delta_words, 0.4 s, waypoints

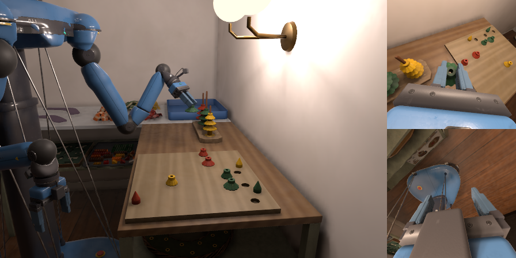R -439 513 721, 0 100 0, -31 0 -95, 94. L -7 253 1258, 65 64 -41, -53 0 -85, 25. Base. Camera 1276, 0 29 96, 100 -1 0

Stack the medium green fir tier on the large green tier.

L right 53 up 65 away 133 ccw 21 close 24 B500500500
